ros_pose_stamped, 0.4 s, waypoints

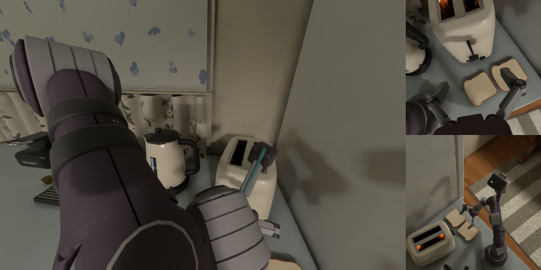R 199 -169 938, 55 33 -76, 52 -85 1, 92. Camera 54 -265 1170, 54 74 -41, 81 -59 0
pose: {position: {x: 0.1988, y: -0.1693, z: 0.9382}, orientation: {x: -0.904, y: -0.255, z: -0.331, w: 0.089}}
gripper: {position: 0.0915}

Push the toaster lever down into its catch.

finished: true
